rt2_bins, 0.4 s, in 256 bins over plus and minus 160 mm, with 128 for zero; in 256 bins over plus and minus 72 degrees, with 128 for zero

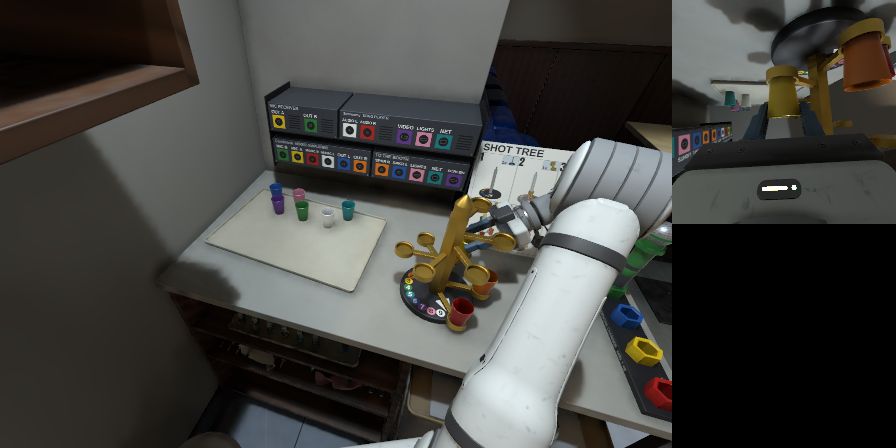R 517 -237 123, 13 82 -55, -99 15 0, 42. Base. Head -6 39. Camera 9 140 621, 77 -8 -63, -11 -99 0

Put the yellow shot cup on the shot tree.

0 128 128 128 128 128 128 122 128 128 128 128 128
